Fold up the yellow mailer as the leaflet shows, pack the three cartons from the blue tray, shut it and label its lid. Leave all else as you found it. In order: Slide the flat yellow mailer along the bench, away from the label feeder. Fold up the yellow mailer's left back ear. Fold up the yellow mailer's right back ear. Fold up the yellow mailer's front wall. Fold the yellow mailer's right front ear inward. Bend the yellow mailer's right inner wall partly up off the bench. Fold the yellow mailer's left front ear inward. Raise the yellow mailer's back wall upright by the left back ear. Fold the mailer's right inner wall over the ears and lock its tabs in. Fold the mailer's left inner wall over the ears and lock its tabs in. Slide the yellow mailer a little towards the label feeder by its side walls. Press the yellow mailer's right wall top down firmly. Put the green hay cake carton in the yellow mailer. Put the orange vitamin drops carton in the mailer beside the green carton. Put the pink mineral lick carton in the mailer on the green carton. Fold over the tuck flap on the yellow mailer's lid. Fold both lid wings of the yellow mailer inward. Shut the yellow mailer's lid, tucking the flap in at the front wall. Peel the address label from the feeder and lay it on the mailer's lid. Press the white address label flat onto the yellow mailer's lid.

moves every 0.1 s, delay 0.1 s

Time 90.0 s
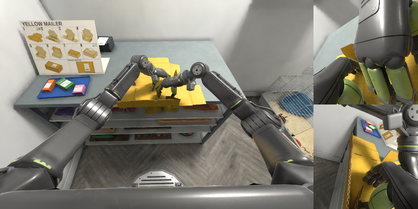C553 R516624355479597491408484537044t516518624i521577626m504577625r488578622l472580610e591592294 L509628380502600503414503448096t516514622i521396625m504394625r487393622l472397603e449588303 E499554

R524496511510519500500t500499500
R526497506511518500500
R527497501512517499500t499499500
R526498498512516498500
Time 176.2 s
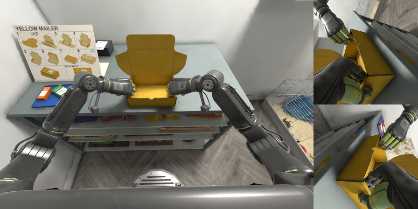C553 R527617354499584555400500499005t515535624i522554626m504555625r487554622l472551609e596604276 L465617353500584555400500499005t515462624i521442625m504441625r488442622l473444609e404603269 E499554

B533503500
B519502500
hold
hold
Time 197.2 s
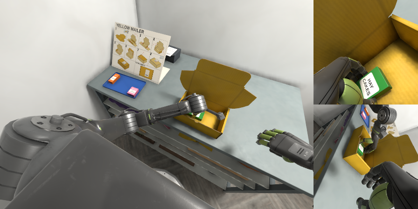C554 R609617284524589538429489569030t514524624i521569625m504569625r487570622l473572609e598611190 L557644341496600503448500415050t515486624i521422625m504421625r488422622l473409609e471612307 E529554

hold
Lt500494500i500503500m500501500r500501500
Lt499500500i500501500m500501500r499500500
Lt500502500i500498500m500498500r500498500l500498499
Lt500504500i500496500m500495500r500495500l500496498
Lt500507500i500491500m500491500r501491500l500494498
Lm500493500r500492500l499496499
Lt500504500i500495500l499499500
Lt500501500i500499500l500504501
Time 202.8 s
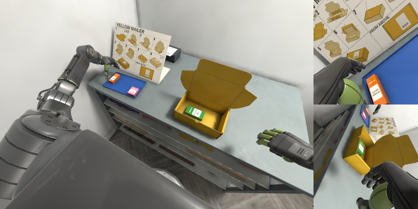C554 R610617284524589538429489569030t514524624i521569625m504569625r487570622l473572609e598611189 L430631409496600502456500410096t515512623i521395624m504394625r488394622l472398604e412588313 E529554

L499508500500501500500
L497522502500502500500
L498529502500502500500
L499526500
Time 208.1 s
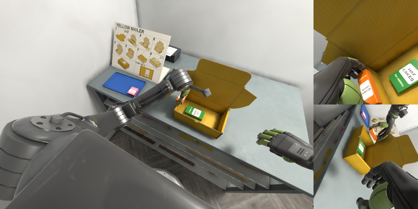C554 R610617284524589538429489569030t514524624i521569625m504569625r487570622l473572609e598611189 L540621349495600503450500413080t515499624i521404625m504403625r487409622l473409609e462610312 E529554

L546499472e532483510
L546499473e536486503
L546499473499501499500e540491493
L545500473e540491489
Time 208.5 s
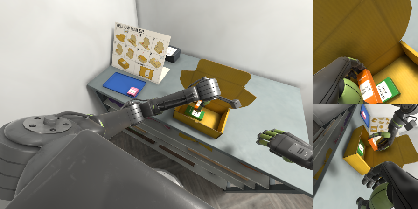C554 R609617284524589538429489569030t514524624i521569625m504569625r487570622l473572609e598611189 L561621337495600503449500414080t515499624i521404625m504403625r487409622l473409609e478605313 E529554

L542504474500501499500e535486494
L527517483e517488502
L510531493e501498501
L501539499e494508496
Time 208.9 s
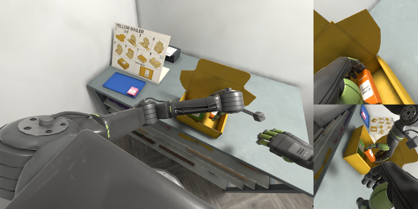C554 R609617284524589538429489569030t514524624i521569625m504569625r487570622l473572609e597611190 L576627329495600503449500414080t515499624i521404625m504403625r487409622l473409609e491600311 E529554

L498538500e494511493
L498531499
L499520499
L499510499
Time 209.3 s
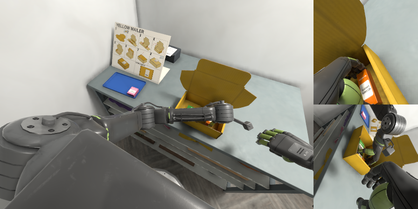C554 R609617284524589538429489569030t514524624i521569625m504569625r487570622l473572609e597611190 L577642328496600503448500414080t515499624i521404625m504403625r487409622l473409609e489604309 E529554

hold
L498499500
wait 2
Lr502501500
L498500500
L497500500
hold
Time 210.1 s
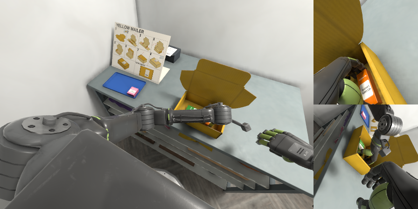C554 R609617284524589538429489569030t514524624i521569625m504569625r487570622l473572609e597611190 L577644329496600503448500414080t515499624i521404625m504403625r488409622l473409609e488605308 E529554

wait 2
Lt500493501i499504501m500502501r500501500l500499500
Lt499500500i500501500m500501500r499500500l500499500
Lt500502500i500498500m500498500r500498500l500498499
Lt500504500i500496500m500496500r501495500l500497499
Lt500508500i500495501m500491500r501488500l500492497
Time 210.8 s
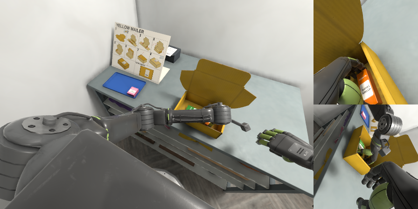C554 R609617284524589538429489569030t514524624i521569625m504569625r487570622l473572609e597611190 L577644329496600503448500414083t515501624i521402625m504402625r488408622l473409609e488605308 E529554

L499499500t500509500i500497501m500493500r500491500
Lt500505500i500498500m500499500r499494500l500492496
Ll499494497
hold
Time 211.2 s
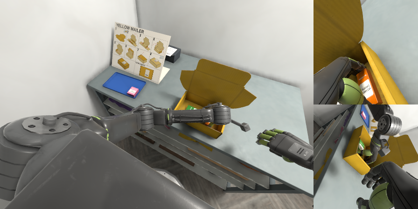C554 R609617284524589538429489569030t514524624i521569625m504569625r487570622l473572609e597611190 L576644329496600503448500414096t515510624i522398626m504395625r488398622l473403606e488605308 E529554

hold
hold
hold
L499478500t500488500i500507499m500512500r500511500l500510504
L499457500
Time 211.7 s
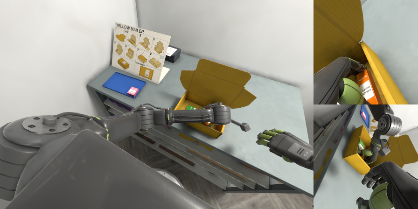C554 R609617284524589538429489569030t514524624i521569625m504569625r487570622l473572609e597611190 L576644329496600503448500414094t515509624i521400626m504398625r488397622l472399604e488605308 E529554

L497450501t500489500i500508499m500512500r500511500l500505502
L492454503498501501500t500497500i500502499r500504500l500501500e504484514
L477468511493505502500t500498500m500501500r500503500e487489519
L461483520489509502500t500493500i500503500m500501500e467495522
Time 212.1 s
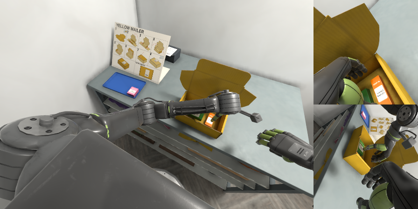C554 R609617284524589538429489569030t514524624i521569625m504569625r487570622l473572609e597611190 L575625329496600502448499415071t515496624i521409625m504411625r488409622l473411609e490599313 E529554

L452493525486510502500t500501500i500501500l499497499e455492526
L451496526485510502500t500497500i500504500m500502500e455490524
L451496526486510502500t500502500i500501500m500501500e458492517
L452497524486511502500i500501500e462494512
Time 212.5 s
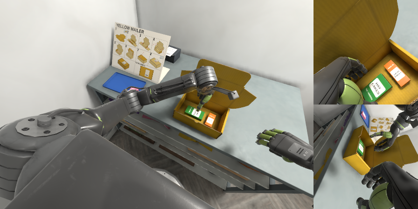C554 R609617284524589538429489569030t514524624i521569625m504569625r487570622l473572609e597612189 L559621337492599486438484423068t515494625i521410625m504411625r488411622l473413610e472596323 E529554

L452497524486511502500m500499500
L452498524486510502500
L452498524486510502500
L452498525487511501500
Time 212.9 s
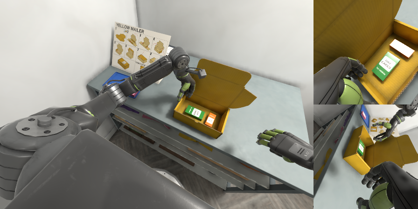C554 R610617284524589538429489569030t514524624i521569625m504569625r487570622l473572609e598611189 L538619347485593467427467440067t515494625i521412625m504412625r488411622l473412610e457593327 E529554

L454499524490513498500
L457500522495515495500
L465502517501514493500
L473503512505513491500
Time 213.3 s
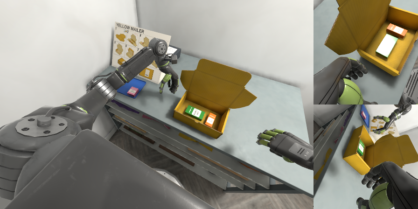C554 R610617284524589538429489569030t514524624i521569625m504569625r487570622l473572609e598611189 L515619359478587455416460464068t515494625i521412625m504411625r488411622l473412610e447589329 E529554

L479503509507512489500
L482504508507512488500
L483504507508512488500
L483504507508511488500
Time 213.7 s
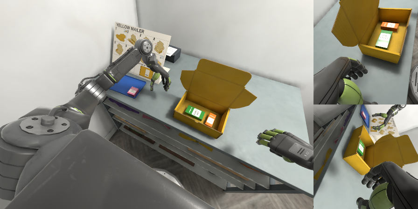C554 R610617284524589538429489569030t514524624i521569625m504569625r487570622l473572609e598611189 L505621364485593466405477478068t515494625i521412625m504411625r488411622l473412610e437590326 E529554

L482503507508511488500
L481504508508512489500
L479505508508512490500
L476505508508513491500
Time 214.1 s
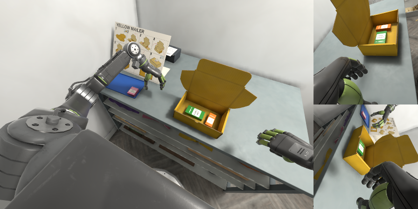C554 R610617284524589538429489569030t514524624i521569625m504569625r487570622l473572609e598611189 L499623368497598478401495491068t515494625i521412625m504411625r488411622l473412610e429591322 E529554

L470506508508515493500
L465507509509515496500
L462507509509515499500
L458507509509516501500
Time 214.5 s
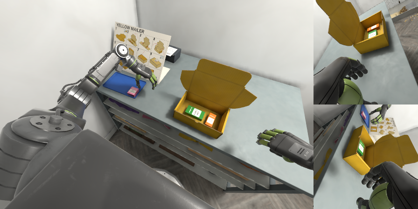C554 R610617284524589538429489569030t514524624i521569625m504569625r487570622l473572609e598611189 L485626373506600492401507515068t515494625i521412625m504411625r488411622l473412610e423590320 E529554

L456508509509516502500
L459507508508515503500
L474504505505510502500
hold
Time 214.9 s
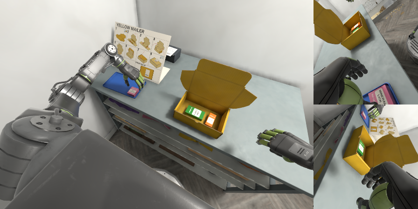C554 R610617284524589538429489569030t514524624i521569625m504569625r487570622l473572609e598611189 L467630378503600504408501539068t515494625i521412625m504411625r488411622l473412610e419587320 E529554

hold
hold
hold
hold
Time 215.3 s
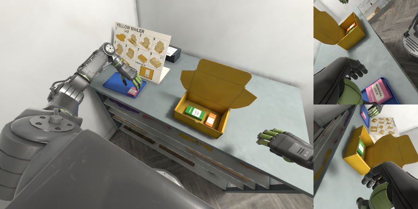C554 R610617284524589538429489569030t514524624i521569625m504569625r487570622l473572609e598611189 L465631378503600505409500542068t515494625i521412625m504411625r488411622l473412610e419586320 E529554

L501498498
hold
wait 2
L501499499
Le508508499
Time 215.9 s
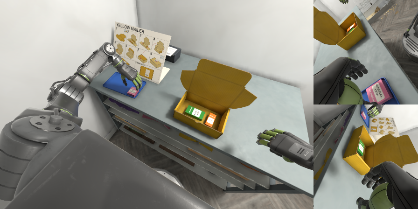C554 R610617284524589538429489569030t514524624i521569625m504569625r487570622l473572609e598611189 L465630378502600505409500542068t515494625i521412625m504411625r488411622l473412610e419586320 E529554

Le514515498
Le516516498
L499499499e516515498
Le517514499
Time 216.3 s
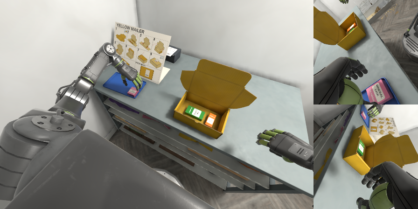C554 R610617284524589538429489569030t514524624i521569625m504569625r487570622l473572609e598611189 L465631378503600505409500542068t515494625i521412625m504411625r488411622l473412610e423592319 E529554

Le517513499
hold
hold
hold
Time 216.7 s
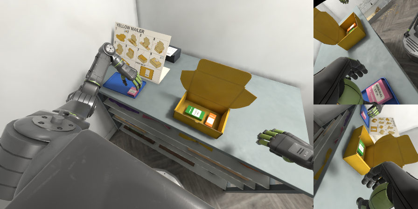C554 R610617284524589538429489569030t514524624i521569625m504569625r487570622l473572609e598611189 L465631378503600505409500542068t515494625i521412625m504411625r488411622l473412610e429596318 E529554

L498513501500501501500e499498501
L497527503e499498501
L498529502
L499524500
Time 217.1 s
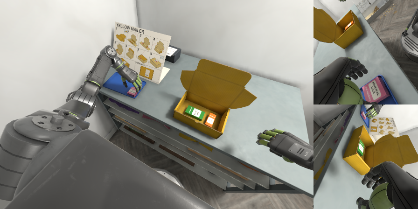C554 R610617284524589538429489569030t514524624i521569625m504569625r487570622l473572609e598611189 L464637379502600505409500542068t515494625i521412625m504411625r488411622l473412610e429596319 E529554

L500514498
hold
L500499499
hold
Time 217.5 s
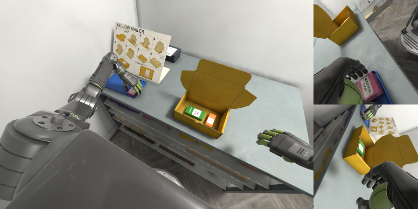C554 R610617284524589538429489569030t514524624i521569625m504569625r487570622l473572609e598611189 L464644379502600505409500542068t515494625i521412625m504411625r488411622l473412610e430597318 E529554

Lt500496500i500506500m500505500r500504500l500502500
Ll500502500
Lm500505500r500504500l499501499
Lt500496500i499500500m500505500r500505500l499498499
Lt500496500i500499500m500505500r500505500l499497498
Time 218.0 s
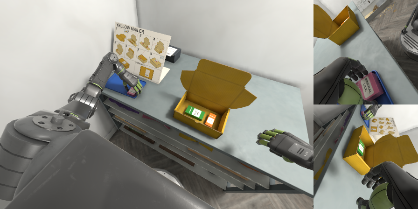C554 R610617284524589538429489569030t514524624i521569625m504569625r487570622l473572609e598611189 L464644379502600505409500542061t515491625i521416625m504416625r488414622l474417611e430597318 E529554

Lt500496500m500505500r500505500l499497498
L499499499t500496500m500505500r500505500l499492498
Lt500496500m499500500r500505500
Lt500496500m500499500r500505500
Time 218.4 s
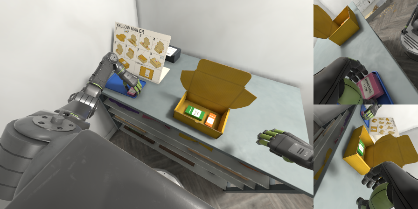C554 R610617284524589538429489569030t514524624i521569625m504569625r487570622l473572609e598611189 L464644379502600505409500543054t515487625i521415625m504420625r488420622l473417611e430597318 E529554

Lt500496500r500505500
Lt500499500i500502500m500501500r500501500
Lt500495499i500504500m500503499
Lt500490498i500506500m500504499
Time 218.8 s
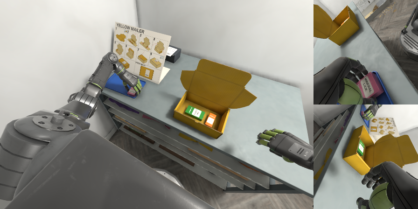C554 R610617284524589538429489569030t514524624i521569625m504569625r487570622l473572609e598611189 L464644379502600505409500542052t515485625i521415625m504419625r488424622l472410609e430597318 E529554

Lt500489498i500505500
Lt500490499i500505500m500505500r500503499
Lm500506500r500504499
Li500505500
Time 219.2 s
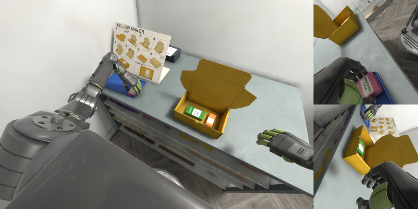C554 R610617284524589538429489569030t514524624i521569625m504569625r487570622l473572609e598611189 L464644379502600505410500543046t516482624i521420625m504420625r487422622l472410609e430597318 E529554

Lt500490498
Lt500489498
L500497499
L500484499
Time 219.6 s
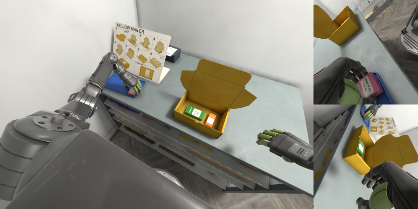C554 R610617284524589538429489569030t514524624i521569625m504569625r487570622l473572609e598611189 L464644379502600505410500543046t515482624i521421625m504422626r487423622l472410609e430597318 E529554

L502469499
L514464495e497494503
L529470489500501500500e499496503
L540479485500502500500
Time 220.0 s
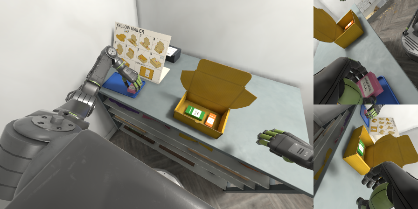C554 R610617284524589538429489569030t514524624i521569625m504569625r487570622l473572609e598611189 L467634378502600505409499542045t516482624i521421626m504422626r487423622l472410609e429595319 E529554

L546487483
L550490483500501499500
L549491483500502499500
L548491482
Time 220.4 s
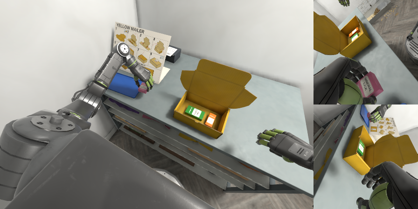C554 R610617284524589538429489569030t514524624i521569625m504569625r487570622l473572609e598611189 L486627372502600505410499544045t516482624i521421626m504422626r487423622l472410609e434598319 E529554

L548491482500501500500
L548491482500501500500
L548492482500502500500
L547493481
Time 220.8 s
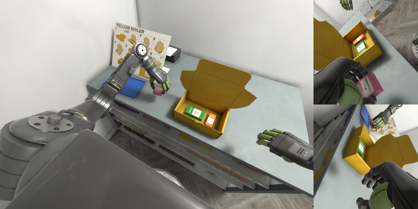C554 R610617284524589538429489569030t514524624i521569625m504569625r487570622l473572609e598611189 L505624365502600505411499546045t516482624i521421626m504422626r487423622l472410609e445600321 E529554

L547495479500501499500
L546497476500501499500
L545497475500502499500
L544498474
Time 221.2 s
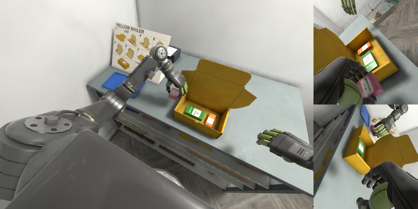C554 R610617284524589538429489569030t514524624i521569625m504569625r487570622l473572609e598611189 L529622355502600505412499548045t516482624i521421626m504422626r487423622l472410609e458601320 E529554

L544499473500501500500
L544499473500502500500e527496498
L543500474e521490504
L535508478500501499500e516493501
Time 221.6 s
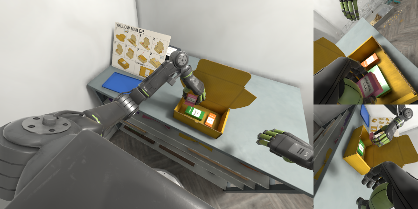C554 R609617284524589538429489569030t514524624i521569625m504569625r487570622l473572609e598611189 L549622344501600505414499551045t516482624i521421626m504422626r487423622l472410609e471601319 E529554

L525517483e514501494
L513527491e507508491
L503534497
L498529500
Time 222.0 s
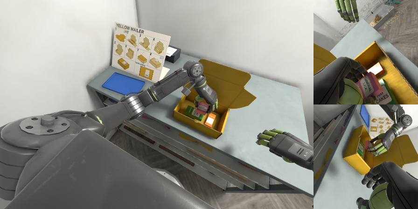C554 R609617284524589538429489569030t514524624i521569625m504569625r487570622l473572609e597612189 L561627337502600505414499552045t516482624i521421626m504422626r487423622l472410609e477601318 E529554

L498519500
L499510499
hold
hold
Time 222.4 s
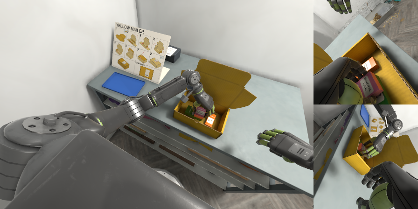C554 R609617284524589538429489569030t514524624i521569625m504569625r487570622l473572609e598611189 L562639337502600505414500551045t516482624i521421626m504422626r487423622l472410609e476604315 E529554

L498501500
Lt499492499i500503500r501502500
Lt500497500i500501500m500501500r500501500
Lt500501500i500499500m500499500r500499500l500499500
Lt500503500i500497500m500497500r500497500l500497499
Lt500505500i500495500m500495500r500495500l500495498
Lt500508500i500493500m500493500r500492500
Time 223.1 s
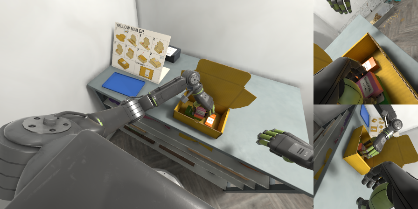C554 R609617284524589538429489569030t514524624i521569625m504569625r487570622l473572609e598611189 L562639337502600505414500552049t516484624i521420626m504421626r487422622l472409609e476604315 E529554

Li500497500m500495500l500499500
Lt499504500r500496500l500503501
hold
Ll500503501
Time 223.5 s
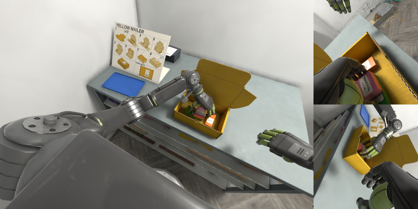C554 R609617284524589538429489569030t514524624i521569625m504569625r487570622l473572609e597611189 L561639337502600505414499551061t516491624i521414626m504415626r487415622l472407608e476604315 E529554

Ll500503501
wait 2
Ll500501500
hold
L498499500
hold
L498499500
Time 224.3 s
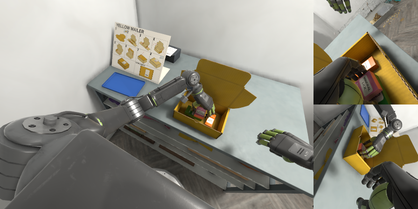C554 R609617284524589538429489569030t514524624i521569625m504569625r487570622l473572609e597611189 L561639337502600505414499551062t515491624i521415626m504415626r487415622l472412609e476604315 E529554

hold
hold
L499479499
L499459499
L498451500500499500500
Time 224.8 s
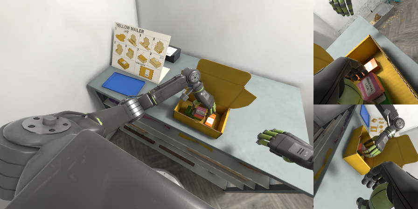C554 R609617284524589538429489569030t514524624i521569625m504569625r487570622l473572609e597611189 L561633337502600505414500551062t515491624i521415626m504415626r487415622l472412609e476603316 E529554

L497455501499496499500e499484514
L494465501498489498500e489489512
L491478501498482497500e483500505
L489488501498480497500
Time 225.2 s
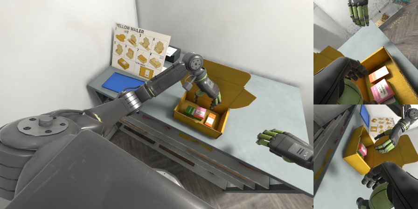C554 R609617284524589538429489569030t514524624i521569625m504569625r487570622l473572609e597612189 L559617337504600504409502541062t515491624i521415626m504415626r487415622l472412609e474598321 E529554

L489491501498479497500
L490493501498478496500
L490493502498479496500
L490493502498479496500
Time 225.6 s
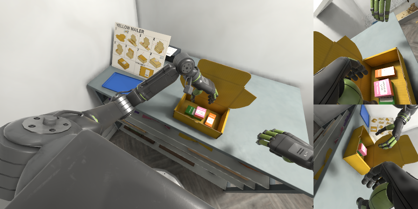C554 R609617284524589538429489569030t514524624i521569625m504569625r487570622l473572609e598611189 L556613338509600503401508509062t515491624i521415626m504415626r487415622l472412609e466602320 E529554

L490493501498479497500
L490490499499480496500
L491486497500481495500
L493481495500482495500
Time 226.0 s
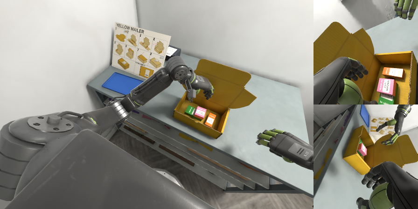C554 R610617284524589538429489569030t514524624i521569625m504569625r487570622l473572609e598611189 L552609338514599504404515478062t515491624i521415626m504415626r487415622l472412609e461606316 E529554

L494478494501484495500
L496486495501491497500
hold
hold
